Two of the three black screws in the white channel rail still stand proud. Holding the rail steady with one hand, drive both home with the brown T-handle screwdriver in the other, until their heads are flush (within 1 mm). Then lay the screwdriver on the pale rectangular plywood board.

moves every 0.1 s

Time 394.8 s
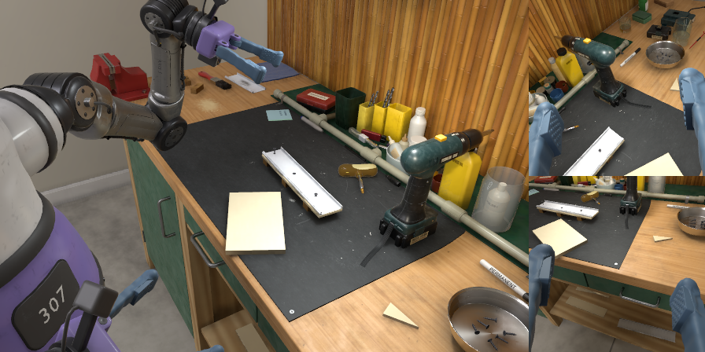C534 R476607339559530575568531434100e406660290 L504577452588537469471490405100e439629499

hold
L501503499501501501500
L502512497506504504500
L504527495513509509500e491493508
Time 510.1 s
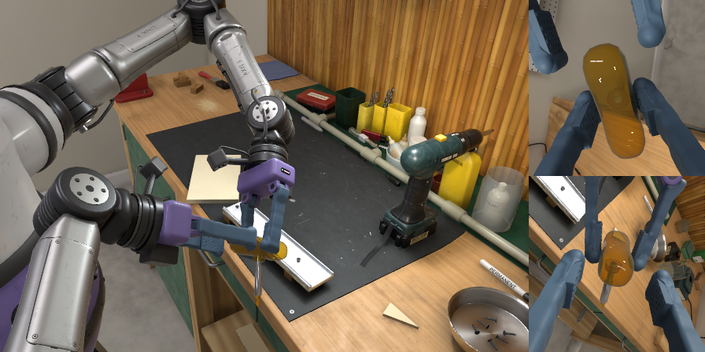C534 R490610372575556537566441453055e453592273 L497616374491549413434562542029e469562491

R513509507500499500500
R509506505500499500500
R505503503
R502502501
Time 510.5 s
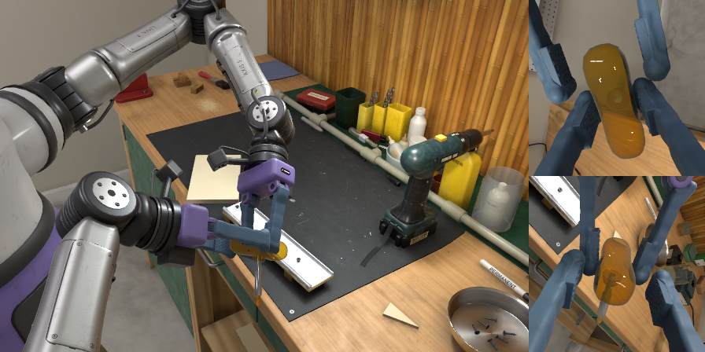C534 R494612374574556537567442454055e454593275 L497616374491549413434562542029e469562491

hold
hold
hold
R500499500500500500460
R500500500500500500460
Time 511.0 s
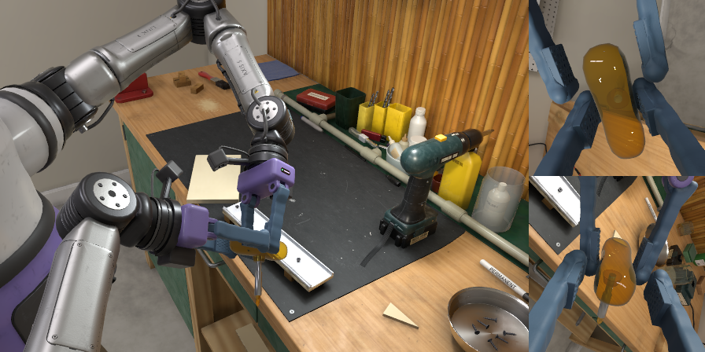C534 R494612374574556537567442454043e454593274 L497616374491548413434562542029e469562491

R500500500500500500460
R500500499500500500467
Re500496500
hold
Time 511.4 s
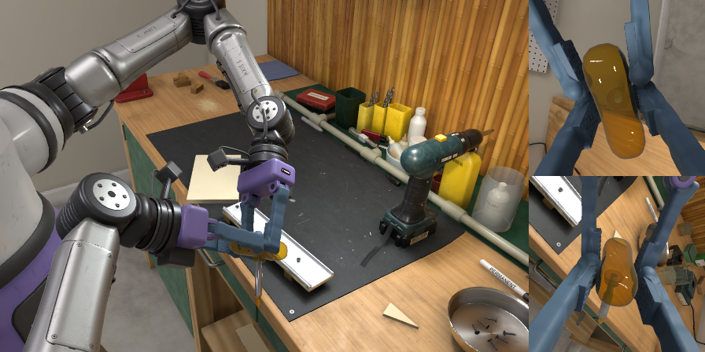C534 R494612374574556537567442454030e454593274 L497616374491548413434562542029e469562490

hold
hold
hold
L499501500499500500513
hold
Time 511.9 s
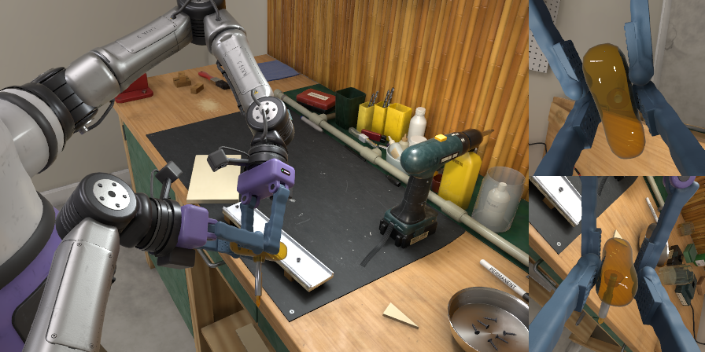C534 R494612374574556537567442455030e454592274 L497616374491548413434562541029e469563491

R501499500
hold
hold
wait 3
L500499501502500499500
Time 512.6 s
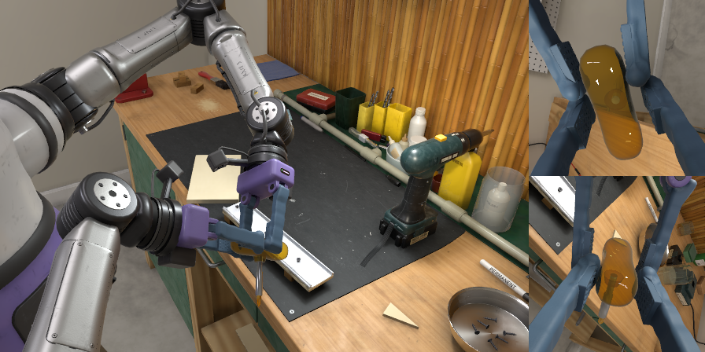C534 R494612374574556537567442454030e454592274 L497616374491548413434563541042e469563491

L501498503506498499500
L501497504508497499500
L501497504508496499500
L501498504507497499500
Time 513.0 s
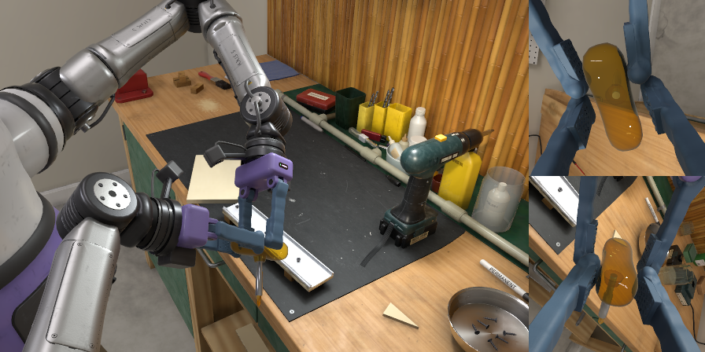C534 R494612374574556537567442454030e454592274 L497615376495556418433559545043e467555489

hold
hold
hold
hold
L500500500500500500460
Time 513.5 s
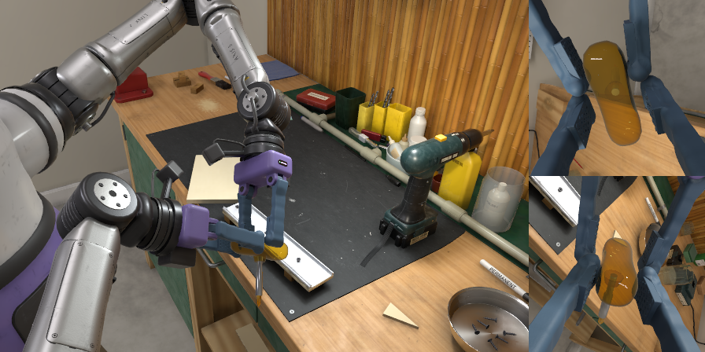C534 R494612374574556537567442454030e454592274 L497615376496559419433558546043e467552488

L500500500500500500460
L500500500500500500460
L500500500500500500460
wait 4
L499499501
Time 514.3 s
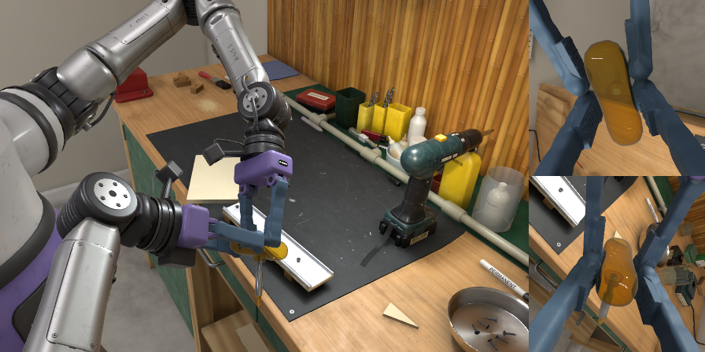C534 R494612374574556538567442454030e454592274 L497615376496559419433558546029e467552488

L500498502
hold
L500499502
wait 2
R500500500500500500500
hold
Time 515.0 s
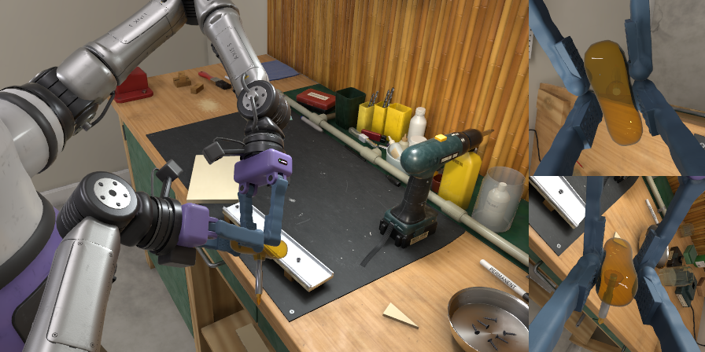C534 R494612375574556538567442454030e454592274 L497615377496559419433558546029e466552488

hold
hold
R500500500
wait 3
R500500500500500500521
hold
hold
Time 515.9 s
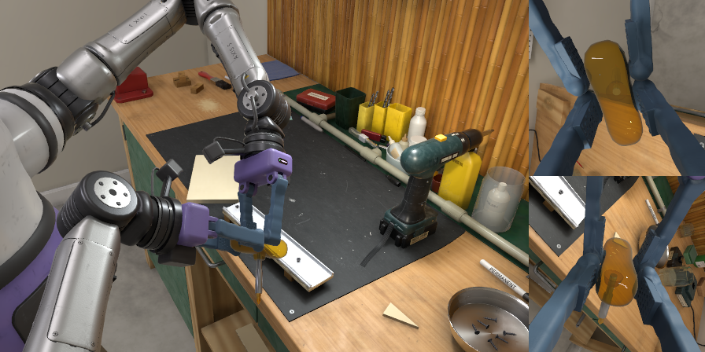C534 R494612375574556538567442454038e454592275 L497614377496559419433558546029e466552488

hold
hold
R495497496
R487491491500501500500
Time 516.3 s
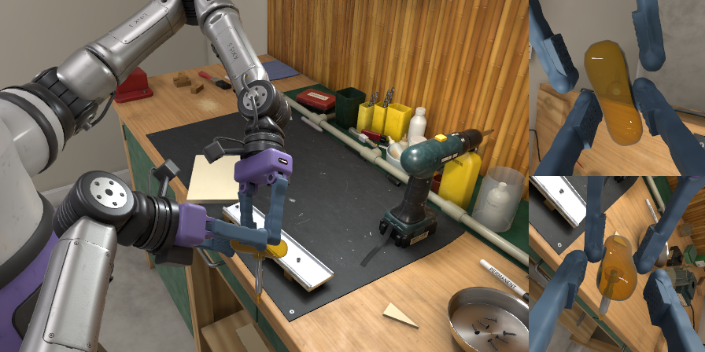C534 R492611374574556538567442454051e453592274 L497614377496559419433558546029e466552488

R482487489
R481486490
R487490493
R494496497
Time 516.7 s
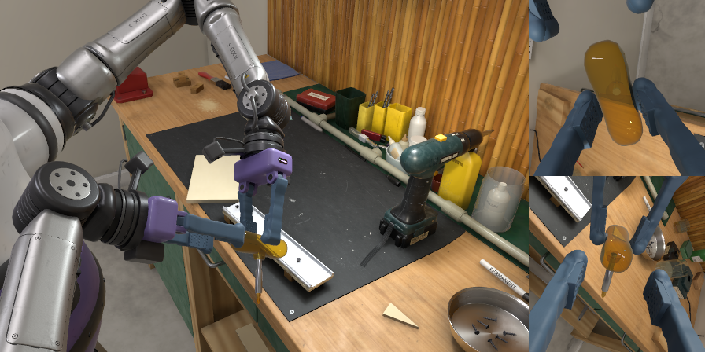C534 R485606370574556538567442454051e452589271 L497614377496559419433558546029e466552488

hold
hold
R501500501500500500460 L499500501
R501500502500500500460 L498500507
R500501503500500500460 L497500517
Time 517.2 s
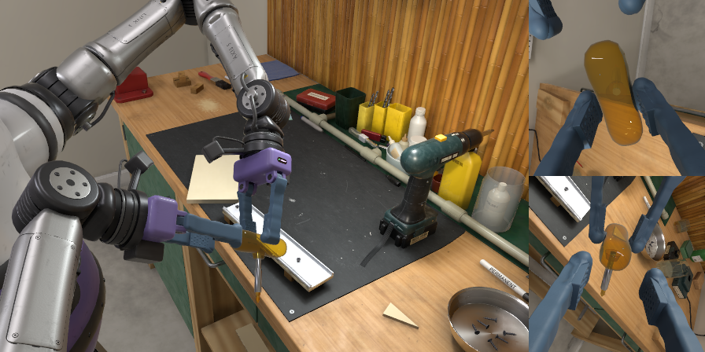C534 R486606370574556537567442454032e452589271 L497614378496559419433558546029e465552489

R500502504501499501467 L495500531
R501504506502499501500 L493500542
R502504507502500501500 L492500547
R501505508502499501500 L491500548
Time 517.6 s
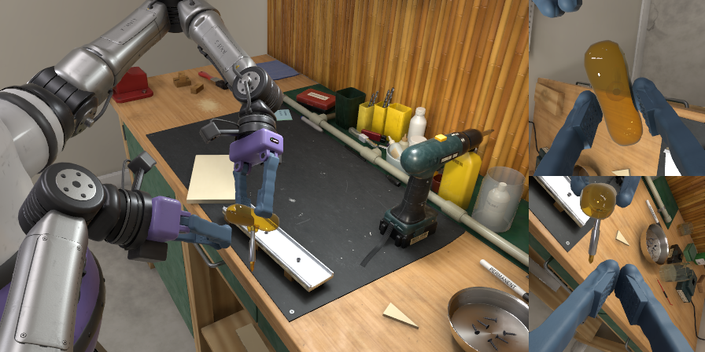C534 R486607373573556539568444453000e453591272 L494614395497559419433559545030e452562503

R501505508502499501500 L491500542
R501504507502499501500 L492501533e472578520
R502504506502500501500 L494501528e479585507
R502504507503500502500 L496501531e480573498
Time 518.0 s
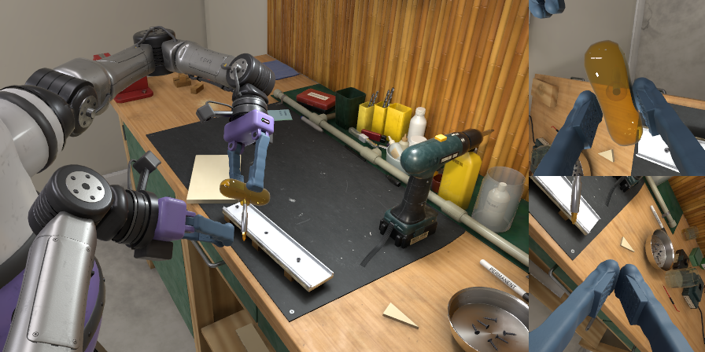C534 R487609376572556542569446452000e454593274 L491614411496558419433559545030e438594512

R502506511504499502500 L494501538501499502500e476559494
R503508515504498502500 L492501543502497504500e474544494
R503510516504498502500 L493502537504493509500e479524497
R503509516505498502500 L496501526505488514500e487506500
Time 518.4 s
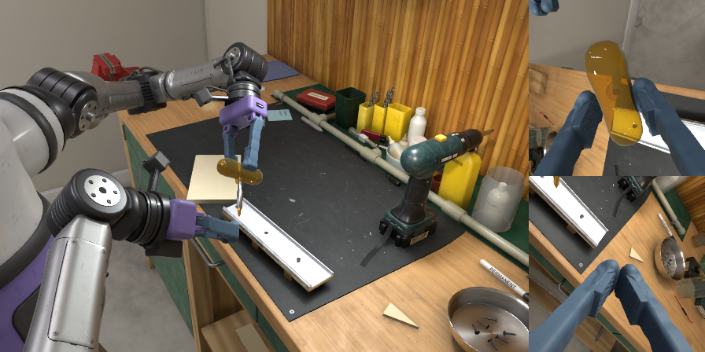C534 R488613382569555547572452451000e454597277 L488615427497560420427553542030e428614510

R503509516505498503500 L498501516507484519500
R503510516505499503500 L498501510508481522500
R503510517505499503500 L499500507508480523500
R504509517505498502500 L499500506507480522500
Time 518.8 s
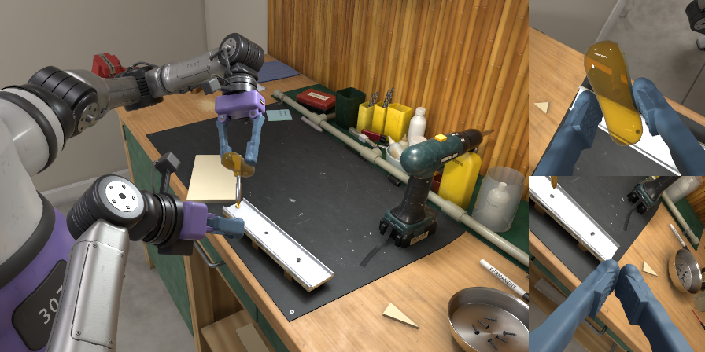C534 R489617389566555552575459449000e455602282 L488615433498568427405523523029e426610511

R504509517505498502500 L499501506507479521500
R503509516506498503500 L499501507508478521500
R503509516506498503500 L499500507507477520500
R503509516505498502500 L499500506507477520500
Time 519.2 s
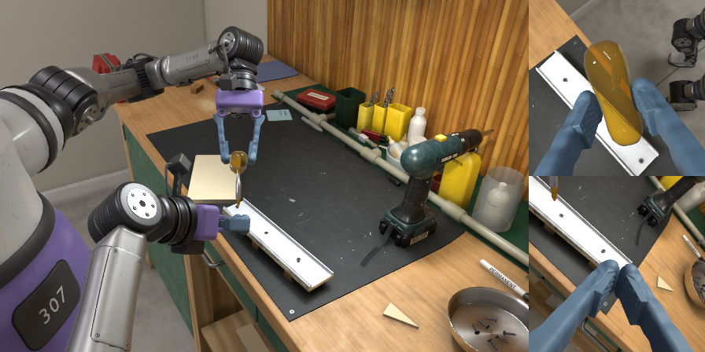C534 R491621397562553559578466448000e455608286 L487616435499575434401490491029e427606513

R503509517505498502500 L499501506507477519500
R503509517505499503500e500508510 L499501507508476519500
R503510516505499503500 L499500507507475518500
R503510516505498502500 L499500506507475517500
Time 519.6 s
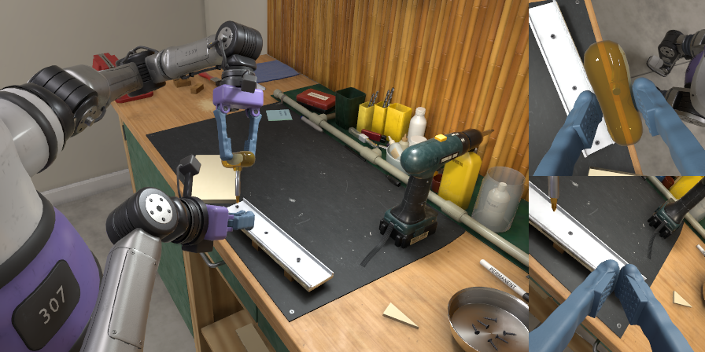C534 R493625404558551563581473447000e455612290 L487616438499582443418467454029e428602513

R503509517505498502500 L499500506507474516500
R503509516505498503500 L499500506507474515500
R503509516505498503500 L499500507507474515500
R503509516505499502500 L499501507507473515500
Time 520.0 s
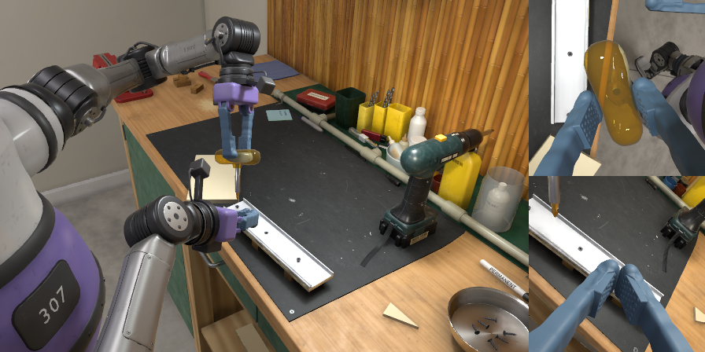C534 R494629411554548569583480448000e454617295 L486616441500588452451458424029e429599514

R503509516505499502500 L499501506507473514500
R503509517505498503500 L499500506507473513500
R504509516505498503500 L499500506507472512500
R503509516505498502500 L499500507507471511500
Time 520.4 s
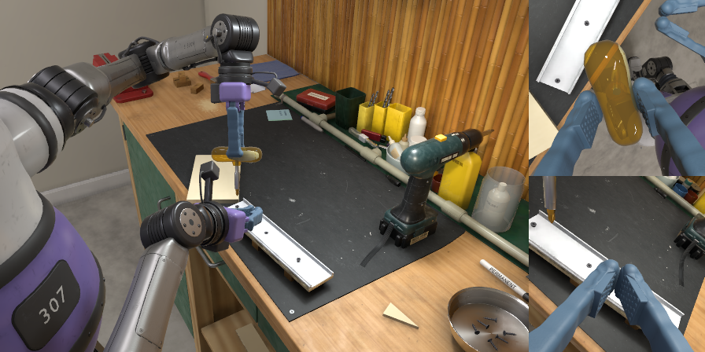C534 R496633419551545574585488449000e453621300 L486616444500592461496461408029e431597514

R503509516505499502500e498507511 L499500507507471510500
R503509516505499503500 L499500507507472510500e504490500
R503510515504498502500 L499500506507471509500e504490500
R503511514504498502500 L499500506507470508500e503493500
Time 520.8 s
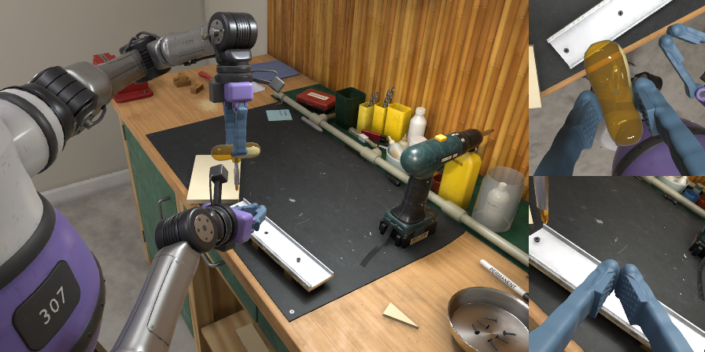C534 R497638426548541578587494450000e452623305 L486617447501596472542474413029e432594514

R503511513504499502500 L499500507507470507500
R504511512503500501500 L499500507506471507500
R504511511502500501500 L499500507506470506500
R504511510502499501500 L499500506507470505500
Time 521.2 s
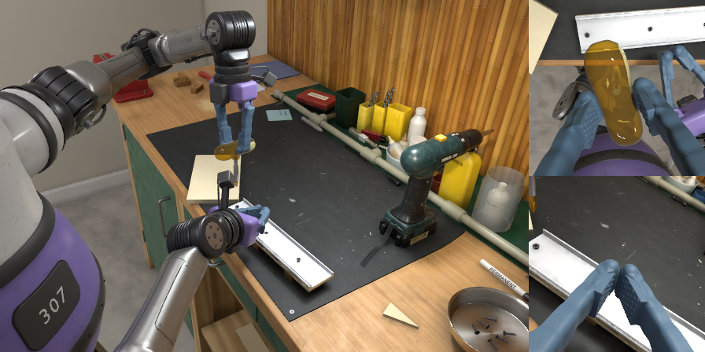C534 R499643431546539580587499451000e450626311 L485617450501598482578488439029e433592514

R503511508 L499500506507470504500
R503512506 L499500506506470504500
R502511506 L499500507506469503500
R502510505 L499501507507470502500
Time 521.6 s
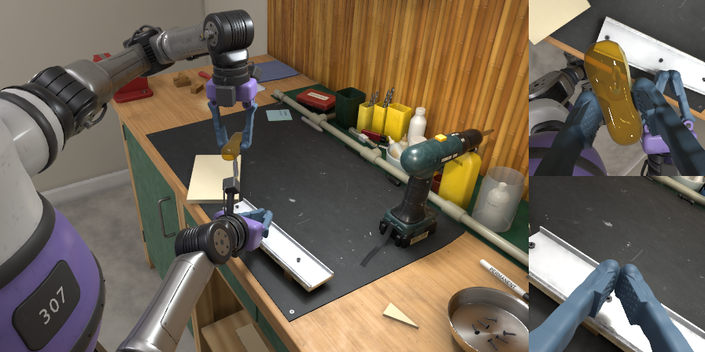C534 R500648435545538581588500452000e449628314 L485617453502600493598497480029e435590514

R502509503 L499504506506473501500
R502508502 L499510505505477501500
R501506502 L499521503503484501500
R501505502 L500529502502491500500
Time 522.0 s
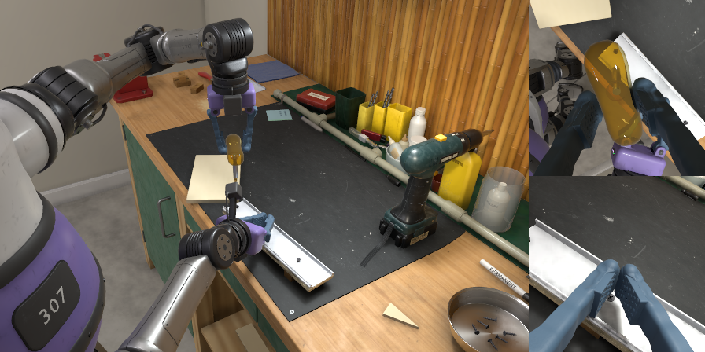C534 R501651436545538581587500452000e448629316 L484622455501600501599499514029e435590514

R500504501 L500530501501496500500
R500503500 L499526500e494502501
R500502500 L499518500e496501500
L500509500
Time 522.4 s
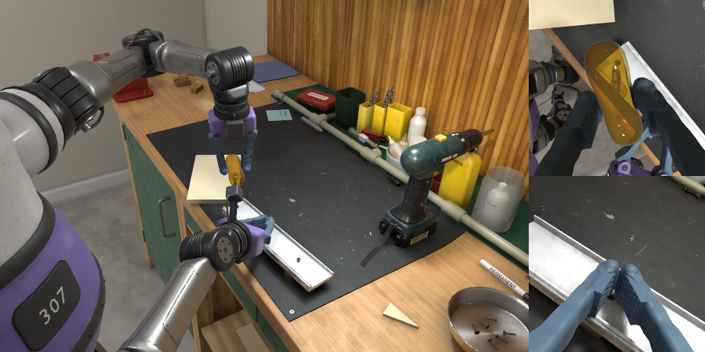C534 R501653436545538581587500452000e448629316 L484633455501600502598499518029e432592514

L501503500
hold
hold
hold
R500502500
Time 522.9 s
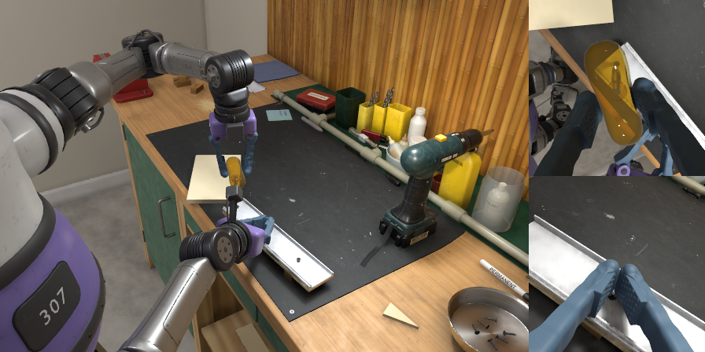C534 R501653436545538581587500452000e448630316 L485634455501600502598499518029e432592514

R500505500
R500507500
R500507500
R500506500
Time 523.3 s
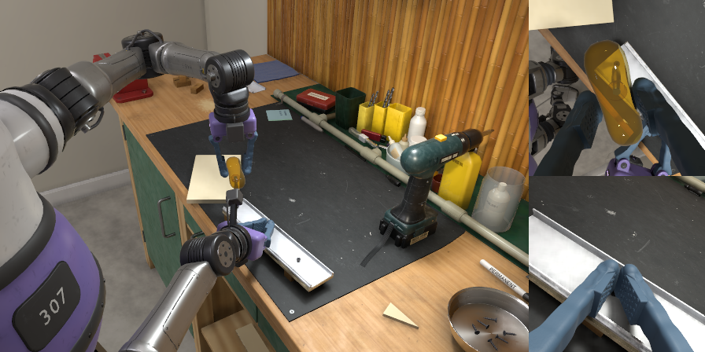C534 R501655436545537581588499452000e447631317 L484634455501600502598499518029e432592514

R500508499
R500509499 L500500500
hold
hold
L501501500500499500500
